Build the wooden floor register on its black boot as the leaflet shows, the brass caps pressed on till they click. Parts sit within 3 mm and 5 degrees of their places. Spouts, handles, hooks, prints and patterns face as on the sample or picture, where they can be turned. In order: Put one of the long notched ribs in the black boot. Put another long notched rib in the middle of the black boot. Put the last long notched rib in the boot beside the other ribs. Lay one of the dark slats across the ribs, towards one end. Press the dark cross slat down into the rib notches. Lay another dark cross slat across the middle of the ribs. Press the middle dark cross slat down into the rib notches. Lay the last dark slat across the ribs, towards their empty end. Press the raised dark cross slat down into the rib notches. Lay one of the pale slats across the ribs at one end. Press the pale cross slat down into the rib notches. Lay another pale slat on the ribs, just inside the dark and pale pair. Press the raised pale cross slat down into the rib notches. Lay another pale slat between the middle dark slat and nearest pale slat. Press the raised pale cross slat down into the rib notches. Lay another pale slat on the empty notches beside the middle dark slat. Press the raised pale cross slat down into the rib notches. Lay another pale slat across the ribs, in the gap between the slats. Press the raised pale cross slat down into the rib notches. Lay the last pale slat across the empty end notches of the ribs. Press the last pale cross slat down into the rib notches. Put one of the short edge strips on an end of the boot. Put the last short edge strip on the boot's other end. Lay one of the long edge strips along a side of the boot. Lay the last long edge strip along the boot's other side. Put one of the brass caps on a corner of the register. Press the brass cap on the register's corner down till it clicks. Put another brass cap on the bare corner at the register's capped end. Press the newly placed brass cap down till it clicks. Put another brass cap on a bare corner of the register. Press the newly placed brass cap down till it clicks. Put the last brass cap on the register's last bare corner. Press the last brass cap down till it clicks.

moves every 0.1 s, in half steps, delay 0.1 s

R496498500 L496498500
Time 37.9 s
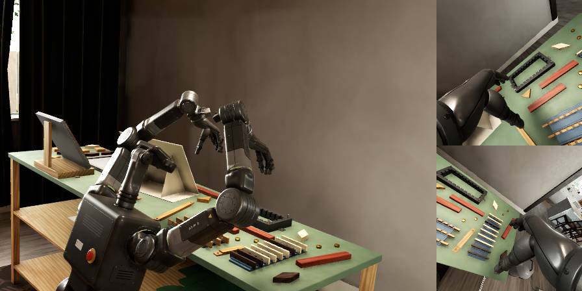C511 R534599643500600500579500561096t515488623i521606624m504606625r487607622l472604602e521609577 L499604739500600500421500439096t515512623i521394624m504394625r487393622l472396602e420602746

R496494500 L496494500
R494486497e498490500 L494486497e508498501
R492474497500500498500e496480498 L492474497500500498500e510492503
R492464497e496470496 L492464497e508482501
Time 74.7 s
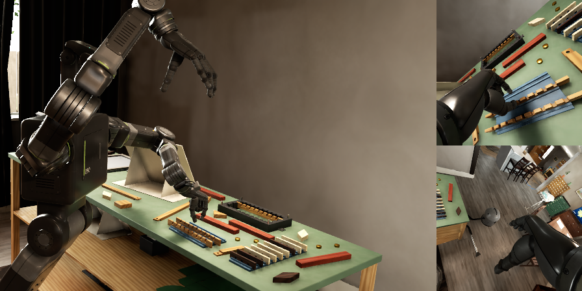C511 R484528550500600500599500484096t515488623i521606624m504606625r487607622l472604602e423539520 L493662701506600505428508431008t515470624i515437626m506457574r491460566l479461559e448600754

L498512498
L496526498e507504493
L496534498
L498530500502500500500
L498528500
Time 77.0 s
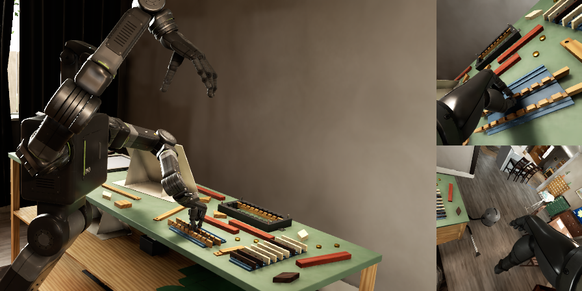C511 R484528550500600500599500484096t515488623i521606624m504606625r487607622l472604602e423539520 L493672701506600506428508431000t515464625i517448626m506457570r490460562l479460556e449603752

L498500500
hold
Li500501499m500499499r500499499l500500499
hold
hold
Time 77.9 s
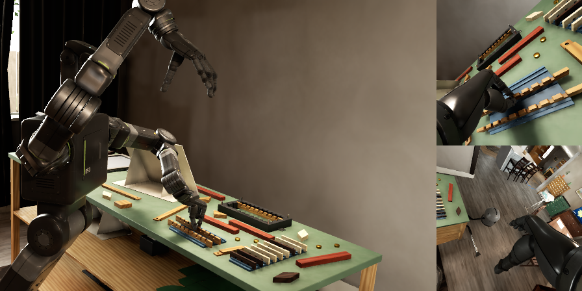C511 R484528550500600500599500484096t515488623i521606624m504606625r487607622l472604602e423539520 L493668701505600506428508431000t515464625i517448626m506456568r490459561l478460555e449601753

L500442500
L502430504
L518426520
L536432538
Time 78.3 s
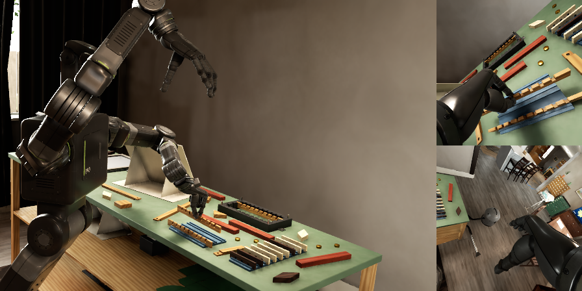C511 R484528550500600500599500484096t515488623i521606624m504606625r487607622l472604602e423539520 L494655702506600506428508431000t515464625i517448626m506456568r490459561l478460555e447597755

L556456559500498500500
L568480572e474474519
L574496577500498500500e478480516
L574498577e483484512
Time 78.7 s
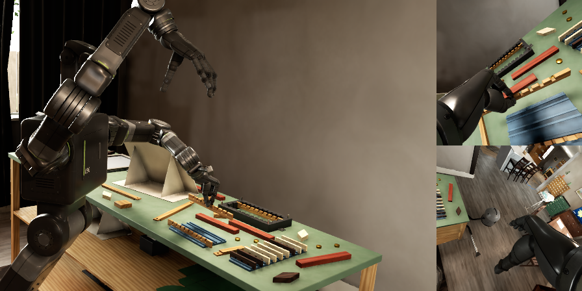C511 R484528550500600500599500484096t515488623i521606624m504606625r487607622l472604602e423539520 L507650715505600506429507430000t515464625i517448626m506456568r490459561l478460555e442591759

L574500579
L576498579500498498500
L574498577
L574498577500498498500
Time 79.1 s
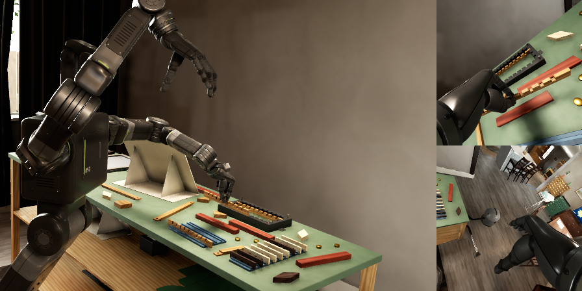C511 R484528550500600500599500484096t515488623i521606624m504606625r487607622l472604602e423539520 L523650732505600505430507429000t515464625i517448626m506456568r490459561l478460555e441590760

L574498577
L574498577
L574498575500498498500
L574500575e537502476
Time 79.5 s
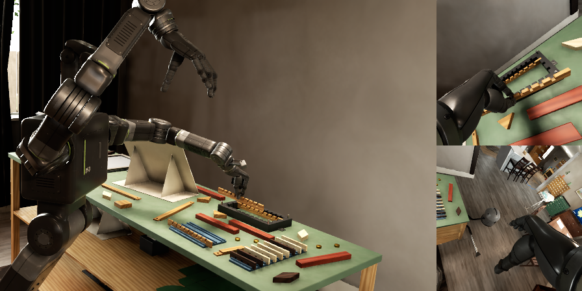C511 R484528550500600500599500484096t515488623i521606624m504606625r487607622l472604602e423539520 L538650748505600505430507429000t515464625i517448626m506456568r490459561l478460555e445591757

L571506570
L563516566
L545536545
L526550523
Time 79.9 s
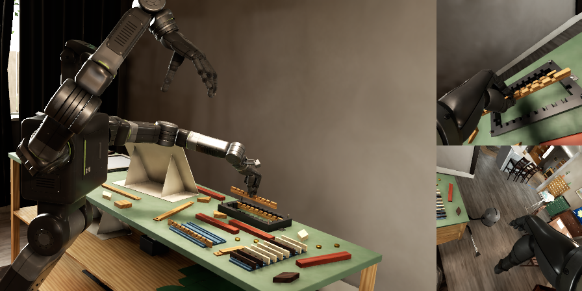C511 R484528550500600500599500484096t515488623i521606624m504606625r487607622l472604602e423539520 L551654761505600505431507428000t515464625i517448626m506456568r490459561l478460555e454593751

L507546507502498500500
L500530500
L498514498
L498506496
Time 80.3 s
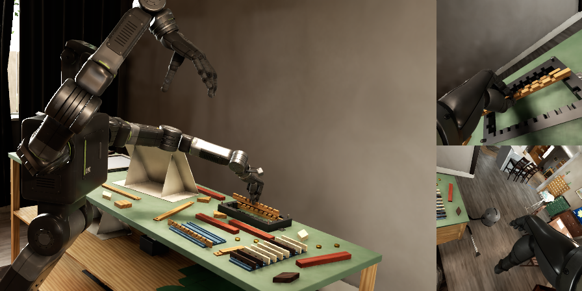C511 R484528550500600500599500484096t515488623i521606624m504606625r487607622l472604602e423539520 L553661762505600505431507428000t515464625i517448626m506456568r490459561l478460555e456596749

hold
L498500498
hold
hold
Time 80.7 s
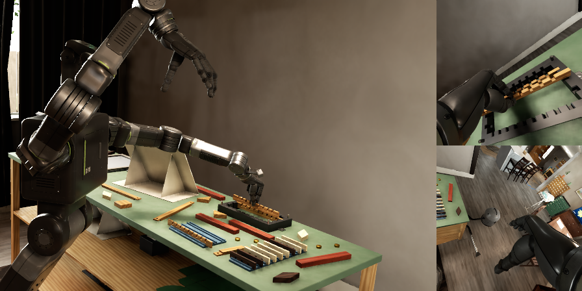C511 R484528550500600500599500484096t515488623i521606624m504606625r487607622l472604602e423539520 L553662762505600506431507428000t515464625i517448626m506456568r490459561l478460555e456596748

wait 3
L496494500
hold
hold
L498496498
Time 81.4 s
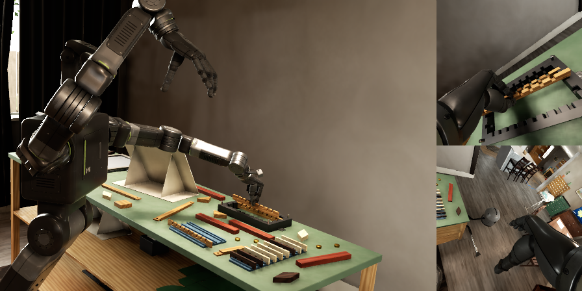C511 R484528550500600500599500484096t515488623i521606624m504606625r487607622l472604602e423539520 L552662762505600506431507428000t515464625i517448626m506456568r490459561l478460555e456596749

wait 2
L496498502500498502500
L496502504501496506500
L496506504
L498508500
L498508500
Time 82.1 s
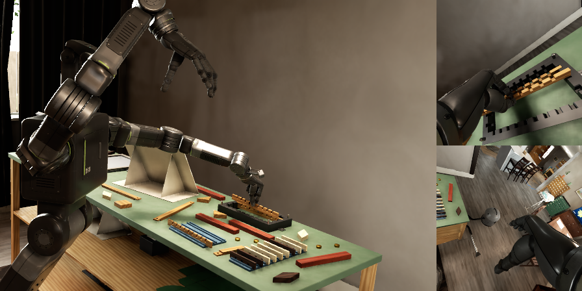C511 R484528550500600500599500484096t515488623i521606624m504606625r487607622l472604602e423539520 L552663763502600506432506427000t515464625i517448626m506456568r490459561l478460555e457597747

L498508496
L500504496
L503500494
L502500496498500498500
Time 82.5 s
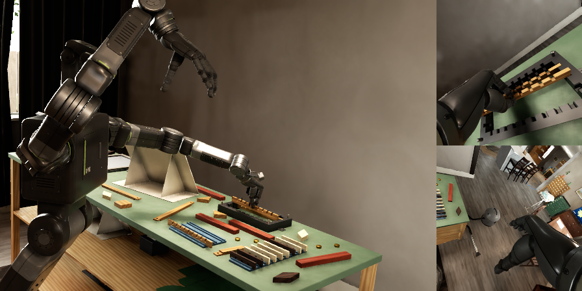C511 R484528550500600500599500484096t515488623i521606624m504606625r487607622l472604602e423539520 L552665763502600506432506427000t515464625i517448626m506456568r490459561l478460555e458598746

L498502498496500498500
L496506500496500496500
L496508500496500496500
L496512500
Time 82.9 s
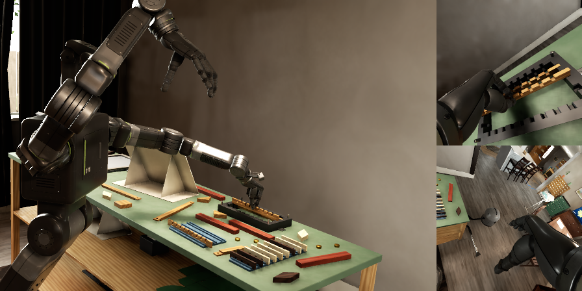C511 R484528550500600500599500484096t515488623i521606624m504606625r487607622l472604602e423539520 L552666763504600504432506426000t515464625i517448626m506456568r490459561l478460555e457599747

L496514500
L496516500
L498516500
hold
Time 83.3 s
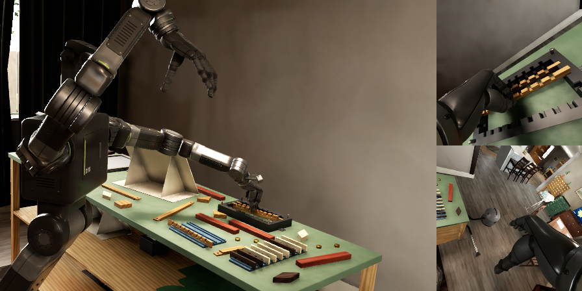C511 R484528550500600500599500484096t515488623i521606624m504606625r487607622l472604602e423539520 L552670763505600503433505426000t515464625i517448626m506456568r490459561l478460555e457600746

hold
L496496498
hold
Lt501495499
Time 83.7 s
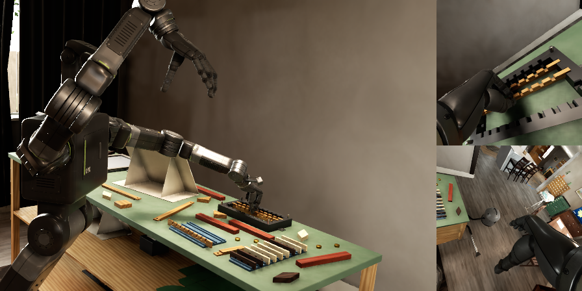C511 R484528550500600500599500484096t515488623i521606624m504606625r487607622l472604602e423539520 L552671763505600503433505426000t515464625i517448626m506456568r490459561l478460555e457601746

Lt500498500i500501500
Lt500501500i500499500
Lt500502500
Lt500502500i500498501
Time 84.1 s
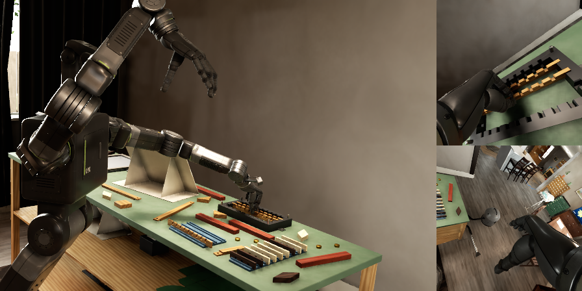C511 R484528550500600500599500484096t515488623i521606624m504606625r487607622l472604602e423539520 L552671763504600503433505426000t515465625i516448626m506456568r490459561l478460555e457601746

Lt500503500i499497501
Lt500505500i499492501m500500501r500500501l500500501
Lt500505499i498490499m500501503r500500502l500500502
Lt500502499i499493499m500501504
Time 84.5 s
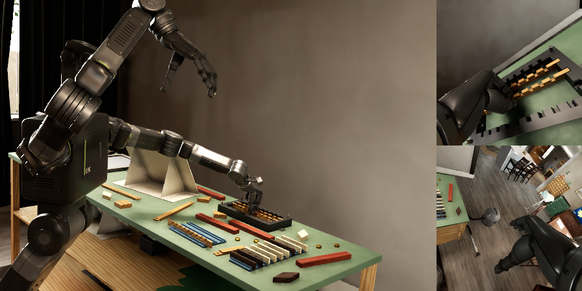C511 R484528550500600500599500484096t515488623i521606624m504606625r487607622l472604602e423539520 L552671763504600503433505426004t515469625i516444627m506456569r490459561l478460555e457601746

Lt500499500m500500504r500500502
Lt500498500i500499499r500500502l501500502
Lt500498500m500500502r500500502
Lr500500502
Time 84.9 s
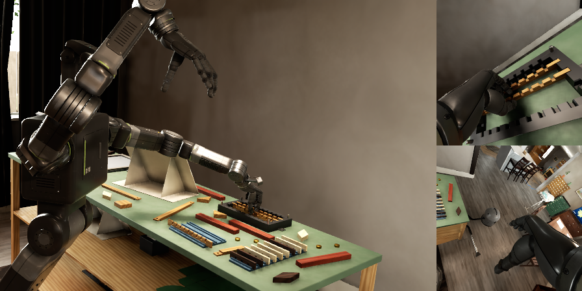C511 R484528550500600500599500484096t515488623i521606624m504606625r487607622l472604602e423539520 L552671763504600503433505426006t515468624i515439625m507456574r490459565l479460558e457601746

Ll500500501
Lr500501501
Lr500501501l500501501
hold
L498494500t500502500i500498500
L498482500
L498468500
L498452498e495476511
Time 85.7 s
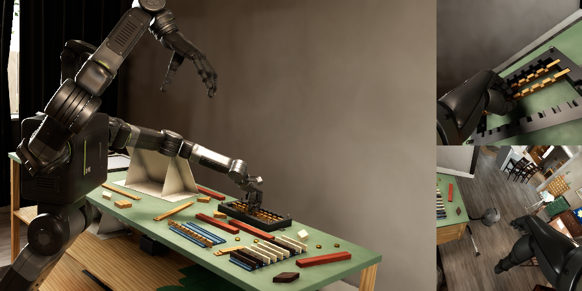C511 R484528550500600500599500484096t515488623i521606624m504606625r487607622l472604602e423539520 L552669763504600503433505426008t515470624i516438625m507456574r490460566l478461559e457599747

L496442496e494470513
L489430489
L476426477
L455446453500502500500
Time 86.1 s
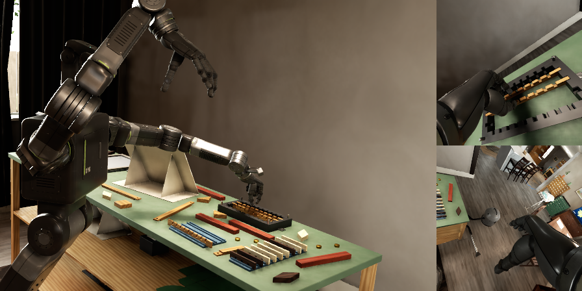C511 R484528550500600500599500484096t515488623i521606624m504606625r487607622l472604602e423539520 L551658762505600503433506426008t515470624i516437625m507456574r490460566l478461559e454593751

L435472434
L422494423500502500500
L420498421500502500500
L421500419
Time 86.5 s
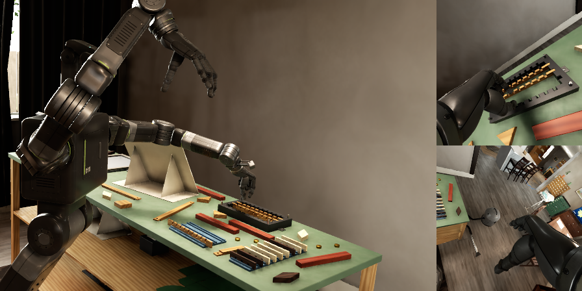C511 R484528550500600500599500484096t515488623i521606624m504606625r487607622l472604602e423539520 L538652749505600504432506427008t515470624i516437625m507456574r490460566l478461559e445591758

L421500419500502502500
L423500419
L422500421500502502500e489494507
L422500421500502500500
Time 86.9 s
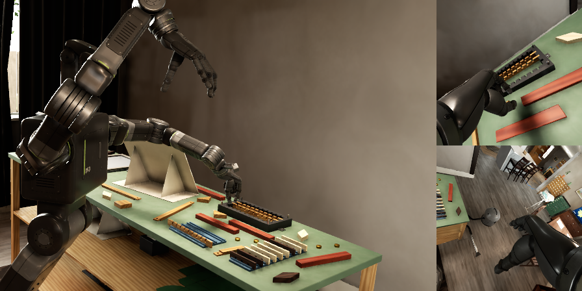C511 R484528550500600500599500484096t515488623i521606624m504606625r487607622l472604602e423539520 L523652733505600504431507428008t515470624i516437625m507456574r490460566l478461559e441591760

L422498421500502500500
L423500419502502502500
L423500419
L423500419500502500500
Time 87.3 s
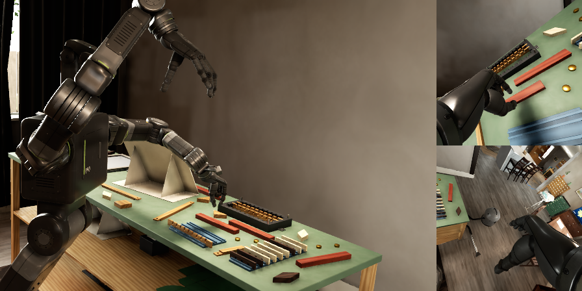C511 R484528550500600500599500484096t515488623i521606624m504606625r487607622l472604602e423539520 L507652717505600505430507429008t515470624i516437625m507456574r490460566l478461559e442592759

L423502419500504500500
L424504423e537520474
L430510428e544524465
L446528446e538528466
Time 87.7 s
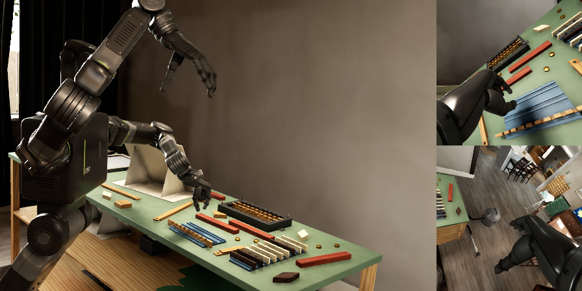C511 R484528550500600500599500484096t515488623i521606624m504606625r487607622l472604602e423539520 L492653701506600505429508430008t515470624i516437625m507456574r490460566l478461559e449596754

L466544464
L484542484
L494528495
L498516500
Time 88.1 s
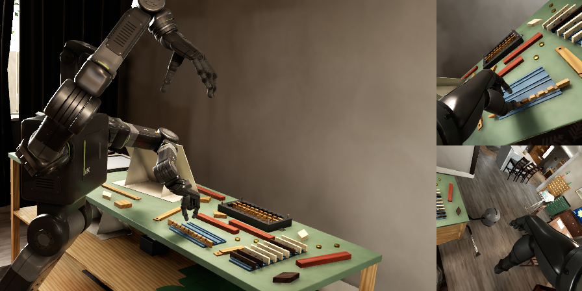C511 R484528550500600500599500484096t515488623i521606624m504606625r487607622l472604602e423539520 L486660694506600505429508430008t515470624i516437625m507456574r490460566l478461559e452602751

L498508500
L498502500500502500500
L500500500
hold
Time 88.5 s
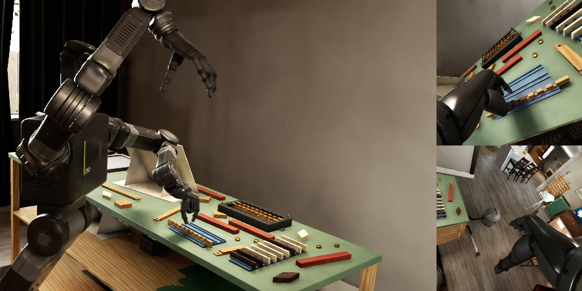C511 R484528550500600500599500484096t515488623i521606624m504606625r487607622l472604602e423539520 L485662694506600505428508431008t515470624i516437625m507456574r490460566l478461559e452602750

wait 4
L500500502
hold
hold
hold
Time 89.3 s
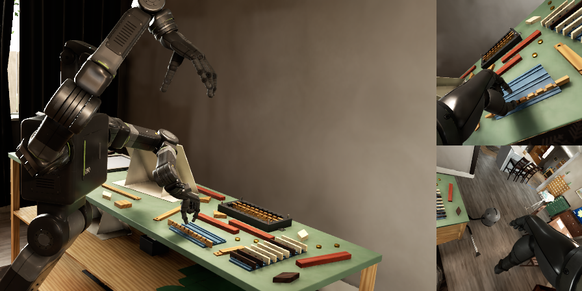C511 R484528550500600500599500484096t515488623i521606624m504606625r487607622l472604602e423539520 L486663695506600505428507431008t515470624i516437625m507456574r490460566l478461559e452602751

L498512500
L498524500
L496532500
L498532500
L498530500
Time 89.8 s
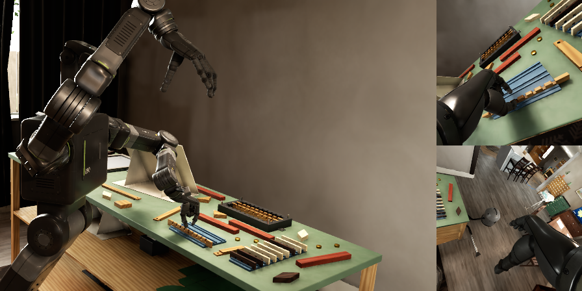C511 R484528550500600500599500484096t515488623i521606624m504606625r487607622l472604602e423539520 L485668695506600505428508431008t515470624i516437625m507456574r490460566l478461559e451605750

L500522500
L498512500
hold
hold
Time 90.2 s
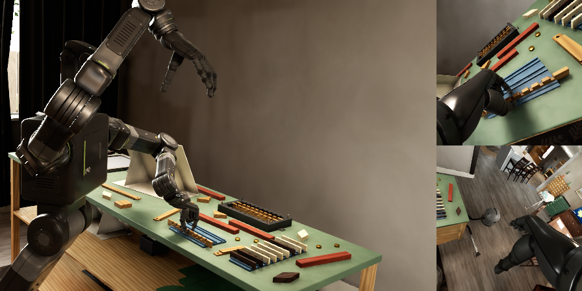C511 R484528550500600500599500484096t515488623i521606624m504606625r487607622l472604602e423539520 L485672695505600505428507431008t515470624i516437625m507456574r490460566l478461559e451606749

hold
Lt500495500i500503500
hold
Lt500495500i500504500
Lt500495500i500504500
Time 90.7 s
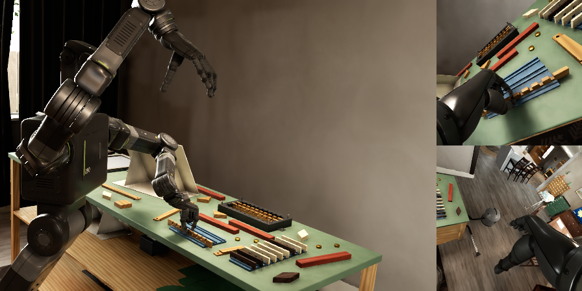C511 R484528550500600500599500484096t515488623i521606624m504606625r487607622l472604602e423539520 L485672695506600505428507431003t515466624i516440625m507456574r490460566l478461559e451606749

Lt500496500i500504500
Lt500496500i500504500
Lt500496500i500504500
Lt500501500i500504500
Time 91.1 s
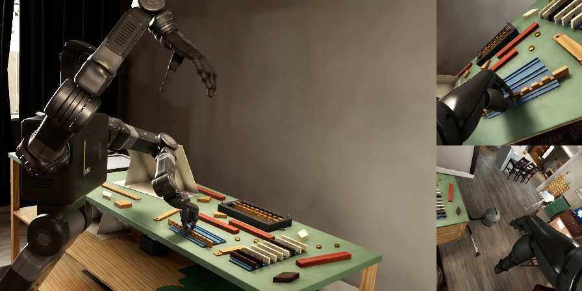C511 R484528550500600500599500484096t515488623i521606624m504606625r487607622l472604602e423539520 L485672695506600505428507431000t515462625i516444626m507456574r490460566l478461559e451606749

Lt500497499i500503499
Lt501495498i501503498m500500497r500499498l501500498
Lt501492498i501504499r500500497
Lm500500497l501500497
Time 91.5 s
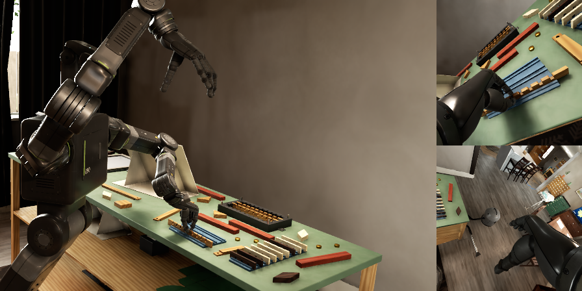C511 R484528550500600500599500484096t515488623i521606624m504606625r487607622l472604602e423539520 L485672695506600505428507431000t515461624i516444625m507456572r490460564l479461558e451606749

Lt500495499m500500497r500500497l500499498
Li500505498m500500497l500499498
hold
L500492500
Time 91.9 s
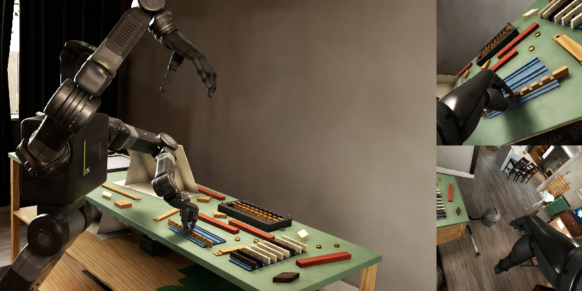C511 R484528550500600500599500484096t515488623i521606624m504606625r487607622l472604602e423539520 L485672695506600505428507431000t515461625i516445626m507456569r490460562l479460555e451606749

L500482500
L498470500
L498462500
L498450500e504476504
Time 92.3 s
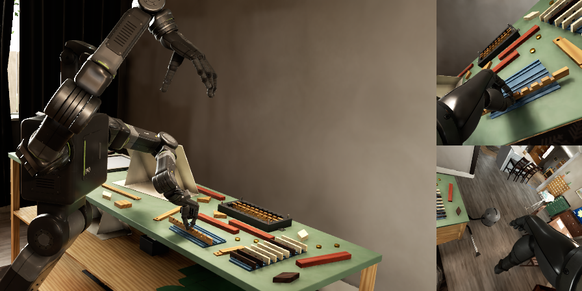C511 R484528550500600500599500484096t515488623i521606624m504606625r487607622l472604602e423539520 L485667695506600505428508431000t515461625i516445626m507456569r490460562l479460555e451604750

L500434500
L511426511
L531428532
L552444554500498500500
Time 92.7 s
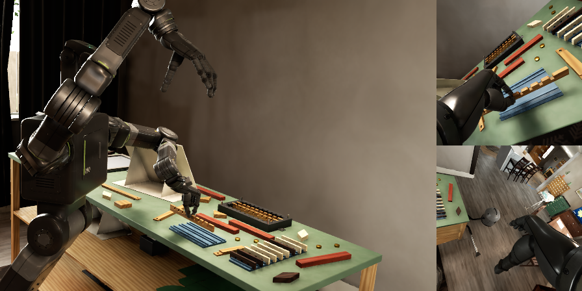C511 R484528550500600500599500484096t515488623i521606624m504606625r487607622l472604602e423539520 L488653697506600505428508431000t515461625i516445626m507456569r490460562l479460555e450597753

L565472570
L574492577500498500500
L578498579
L576498577
